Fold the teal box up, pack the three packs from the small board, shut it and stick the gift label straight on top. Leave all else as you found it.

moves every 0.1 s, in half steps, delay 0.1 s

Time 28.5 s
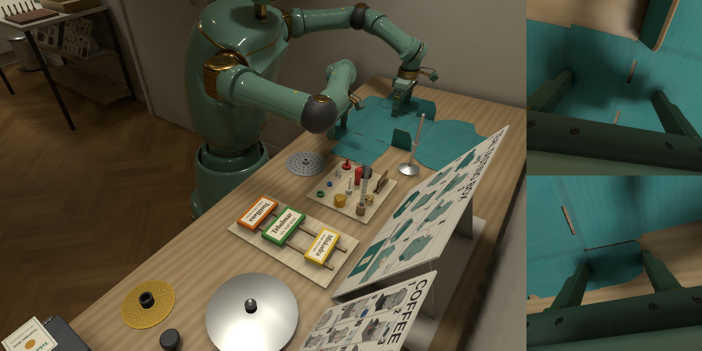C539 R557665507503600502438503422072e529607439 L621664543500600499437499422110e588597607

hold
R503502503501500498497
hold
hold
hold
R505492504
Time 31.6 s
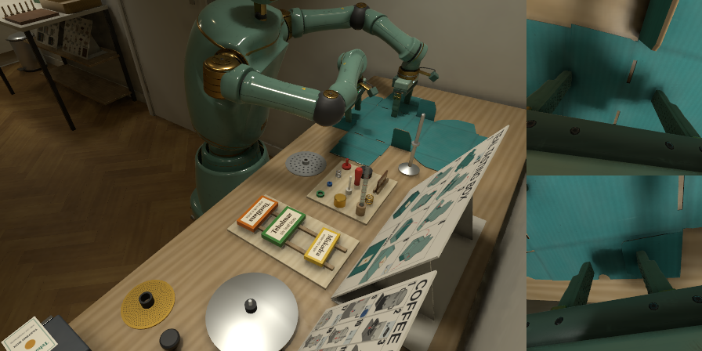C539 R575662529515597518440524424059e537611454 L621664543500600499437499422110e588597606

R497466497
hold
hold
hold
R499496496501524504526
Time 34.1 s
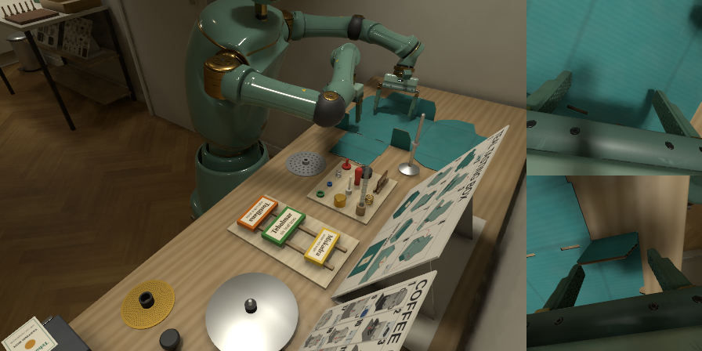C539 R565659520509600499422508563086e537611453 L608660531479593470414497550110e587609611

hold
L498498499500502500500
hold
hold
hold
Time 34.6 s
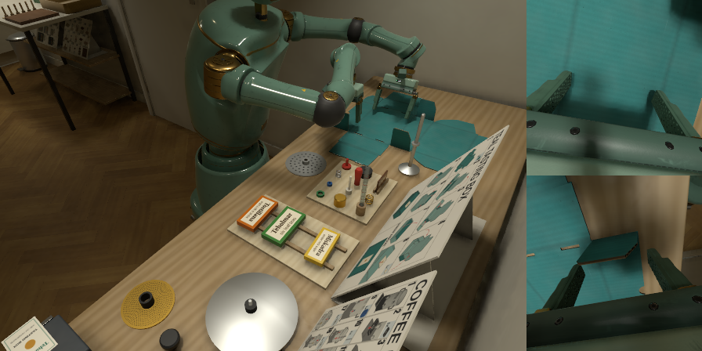C539 R565659520509600499422508562086e537611453 L607660529475592470422500563110e587611610

hold
R498498499
R496498501
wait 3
R495500494 L468498469500500500476
R491500489 L443498440
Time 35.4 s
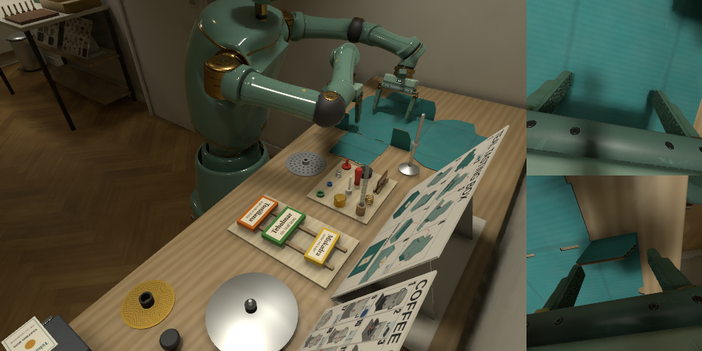C539 R565659520509600499422508562086e537611453 L606660529475592470422500563107e587611610

R490500486 L451506449
R491502489 L475516473
R491502489 L490520491
R492500487500502500500 L497520497
R491500489 L498516499
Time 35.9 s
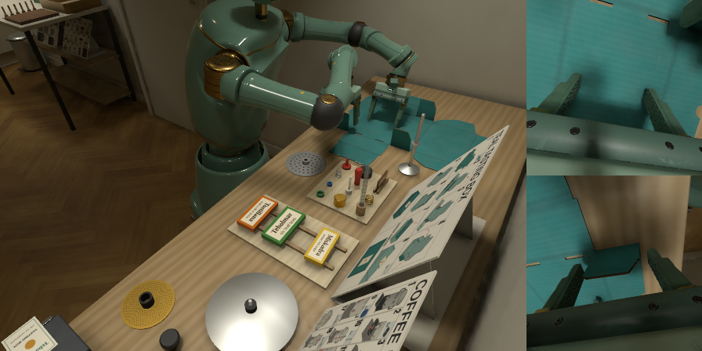C539 R563659516509600499422508562086e535612450 L597663519475592470422500563086e587613604

R493502487 L497518501
R505502485 L497520501
R516498484 L497522501
R519486487
R516472488
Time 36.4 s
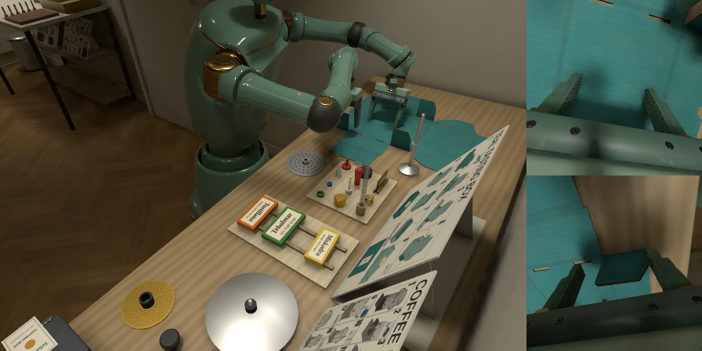C539 R563659512509600499423507563087e533611446 L597663519476592469422501563086e587614605

R522468484
R527468481
R533470477
R494510505500500500500 L500502500500500500500
L500502500
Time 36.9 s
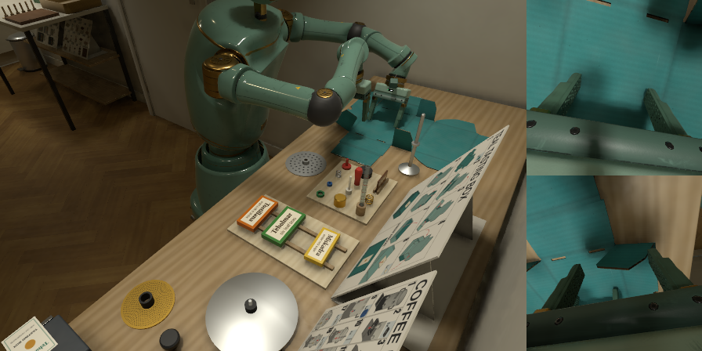C539 R567651509508600500423506563087e533606445 L598663519476592469422501562086e587614605

hold
hold
hold
hold
R491506503498498499500 L498506499
R483514507499496497500 L497512501
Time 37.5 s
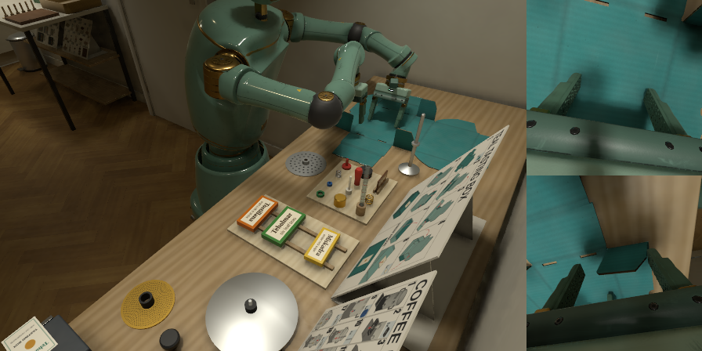C539 R566654511508600500422506563086e533607445 L598663519476592469422501562086e587614605

R484522510 L497514501
R492526506500498500500 L497518501
R503518499 L497520501
R514506490
R519488487
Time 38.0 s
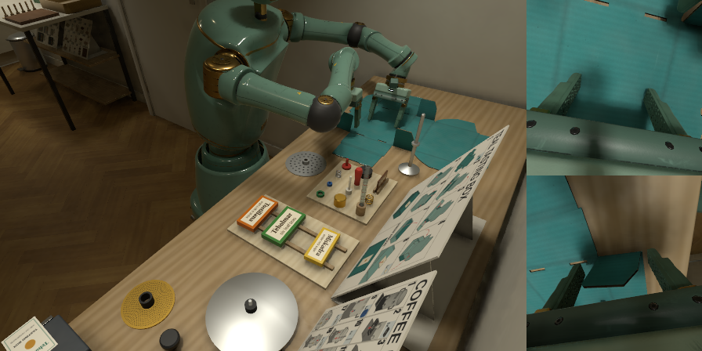C539 R563659512508600499421507561086e533611446 L598663519476592468422501562086e587614605

R516472488
R519466487
R524468483
R530470478
R535474475
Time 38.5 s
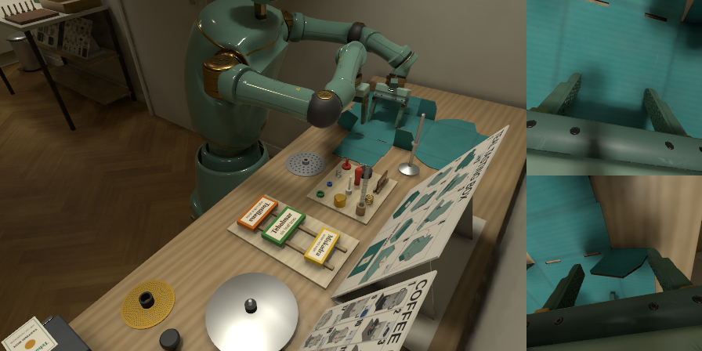C539 R567654509508600499421507561087e533606444 L598663519476592468422501562086e587614605

R538482472
R544490468497502497500
R544498468
R544506468e499504497
R541516469
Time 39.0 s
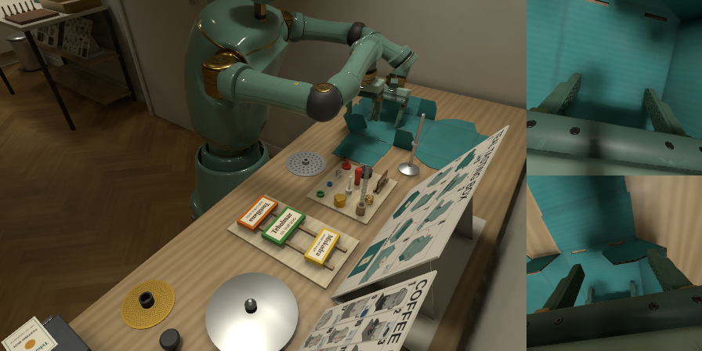C539 R576647502508600500421506561086e532601443 L598663519476592468422501562086e587614604

R538520472
R524518483
hold
hold
L503496505503502503500
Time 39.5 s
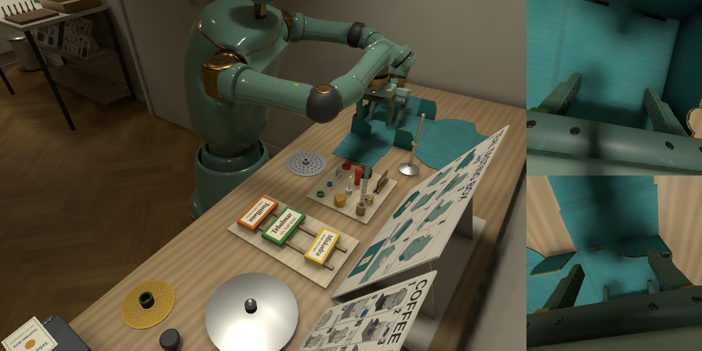C539 R583649497507600500421506561086e532602443 L598663519476592468422501562086e587614604

L505472510
L509450511503500503500
L508442513505500504500
L510434520505500506500
L507430530504502508500
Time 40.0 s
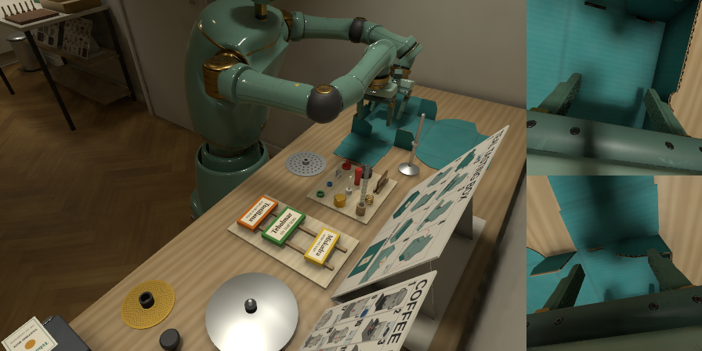C539 R583649497507600500421506561086e532602443 L599654522473592471422497563086e588608605

L485456533
L462494528
L462536509
L473566487
L480574477
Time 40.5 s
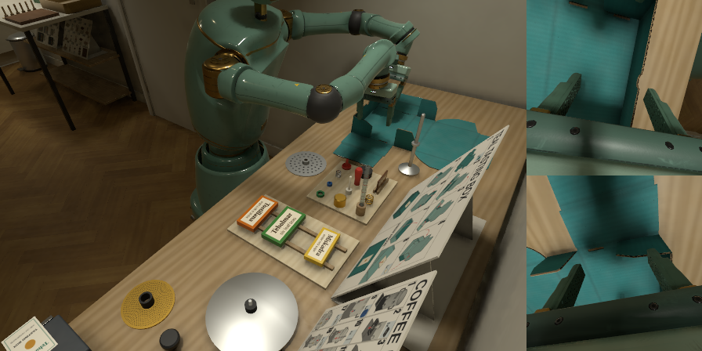C539 R583649497508600500421506561086e532602443 L594648528471592473423494563086e588605611

L484566478
L492548487
R503508497 L497530497
R503496499497500497500 L500516500
R504488493 L499518502
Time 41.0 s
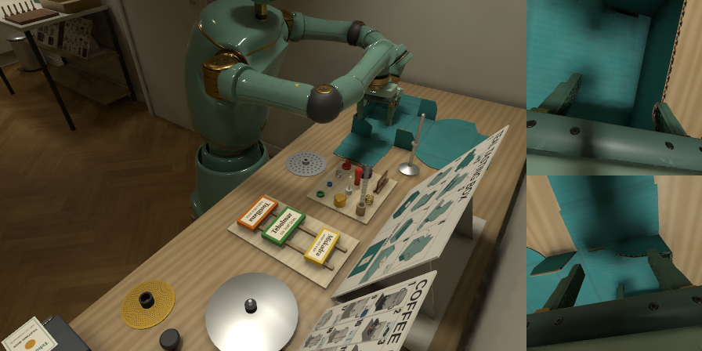C539 R583649497507600500421506561086e532602443 L591662524470592473423493563086e587613608

R512496462498500499500 L499520502
R524512432499500502500
R541530429501500504500
R558540443501500504500
R568546452501500504500
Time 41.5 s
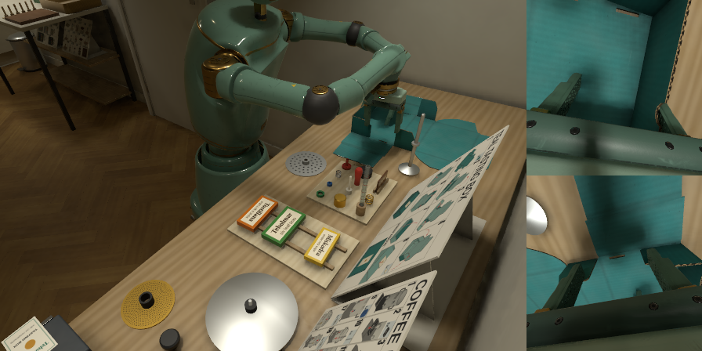C539 R588650485506600500421505561086e530601440 L591663524472592471423496563086e587614609

R565544460501500504500
R541528477
R514510494
hold
hold
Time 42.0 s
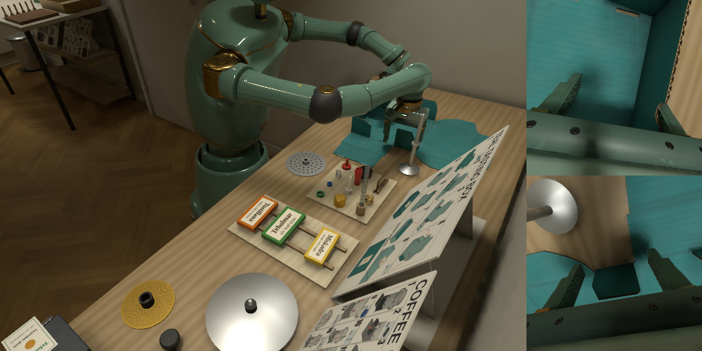C539 R601659477503600500421502561086e534604446 L591663524472592471423496563086e587614609

hold
hold
R504502499
hold
hold
R503502499
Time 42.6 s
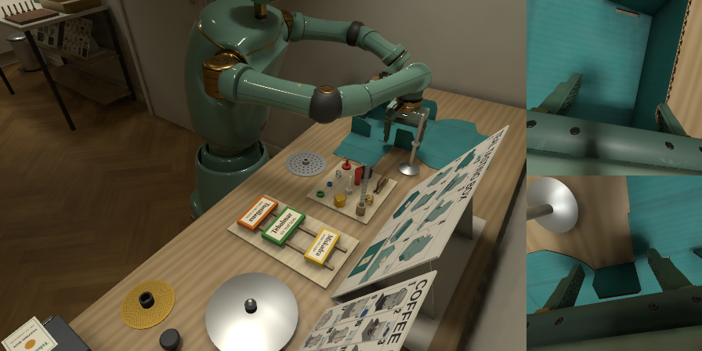C539 R601659477504600500421503561086e534604446 L591663524472592471423496563086e587614609

hold
R503502503
R510506516503500499500
R516510528
R504508527503500499500
R490502518
R486486512
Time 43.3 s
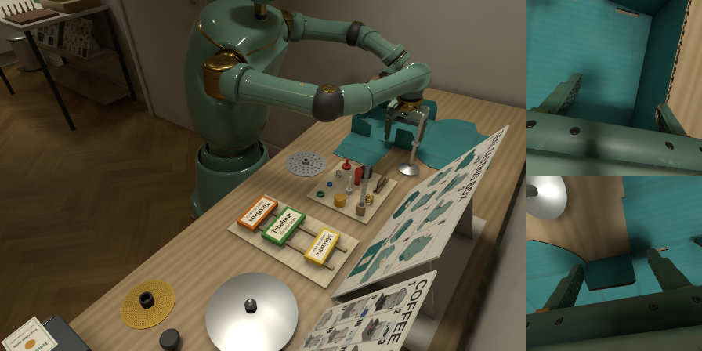C539 R603660481504600501421502561086e536605449 L591663524472592471423496563086e587614609

R486474512
R480470517
R477470520e496492492
R471472524501500503500
R469478526
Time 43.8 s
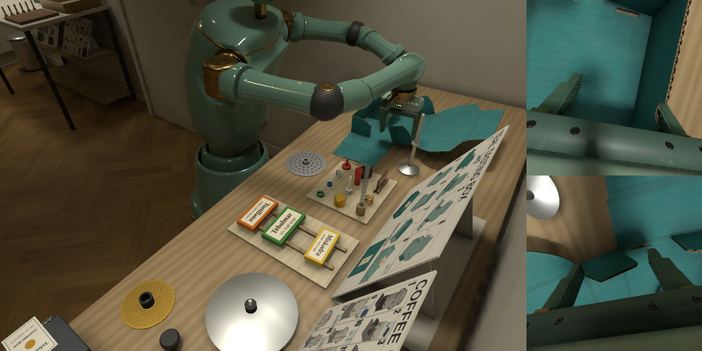C539 R599653485506600501421504561087e534603447 L591663524472592471423496563085e587614609

R464484528
R461490532
R460498533
R461504532503500505500
R461508530504500514500
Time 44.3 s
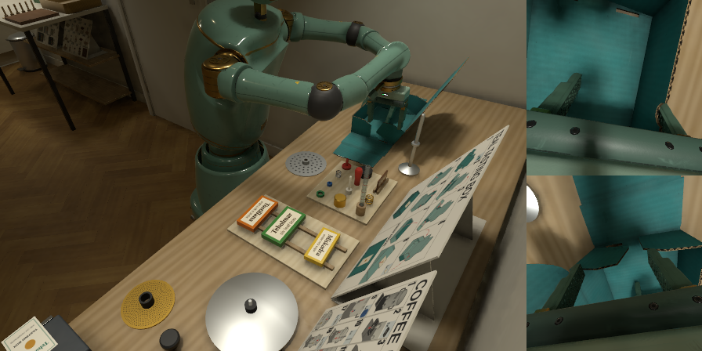C539 R590649491506600501421504561086e533601444 L591663524472592471423496563086e586614609

R461510530504500520500
R477508518501500515500
hold
R497506503
R497506501503498503500
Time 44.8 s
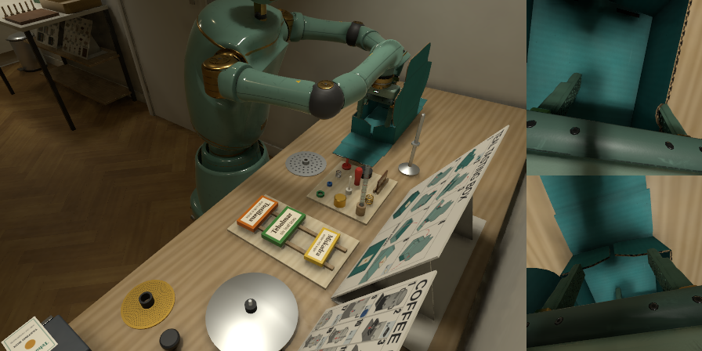C539 R583649497498600501421497562086e534601446 L591663524472592471423496563086e586614609

hold
R499506502501500503495
R500506500500500500500
R503508499499498497495 L499516502
R503510497497498497500 L501504504
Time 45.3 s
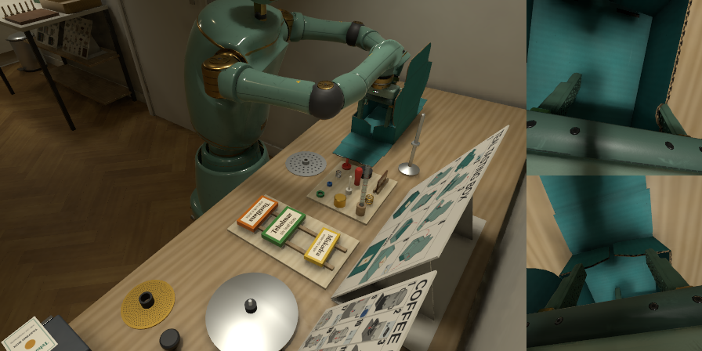C539 R583649498498600502421498561081e534601446 L591663524472592471423496563086e586614609

R505512497497500497495 L503492509508500502500
R503514499498500499500 L517478526511498491500
R504516499498500499495 L531466541515498480500
L539464550517496474500
R503516499499500497496 L541466551515496473500e500452527
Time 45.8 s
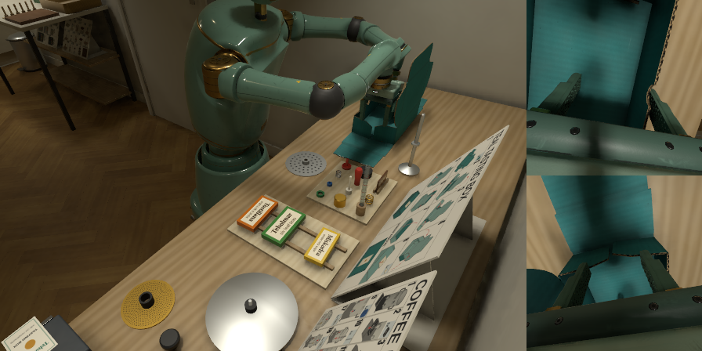C539 R583650497500600500421500561068e534601446 L594658529479595478422498562086e587609611

L541464551512498475500
L541464551512500475500
L544476554512498476500
L544488552509498478500
L529496534507500485500
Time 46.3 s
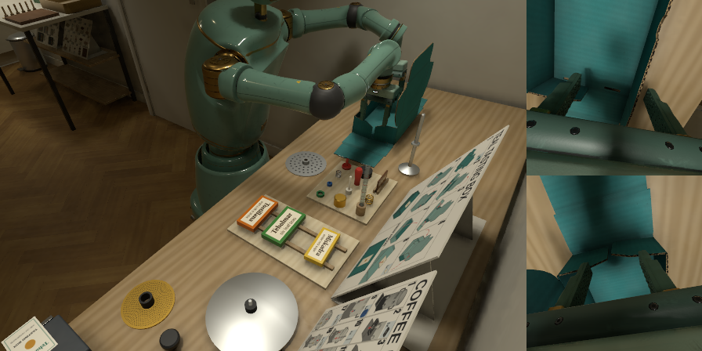C539 R583650497500600500421500561064e534601446 L604650542502599488421509561086e586599620

hold
hold
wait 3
L501502498
hold
L503502499
